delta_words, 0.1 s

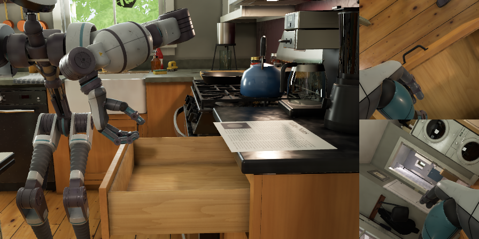R -681 54 998, 93 -6 -35, -36 -3 -93, 119, tips 21 -14 152, 30 130 154, 6 130 155. L -137 266 1086, 91 41 4, 41 -91 1, 24, tips 21 -36 153, 30 -80 154, 6 -81 154. Camera 1198, 0 22 98, 100 2 0

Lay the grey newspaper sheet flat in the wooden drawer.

R right 1t500500500 L right 52 up 7 near 11 tipright 2 close 1t500500500
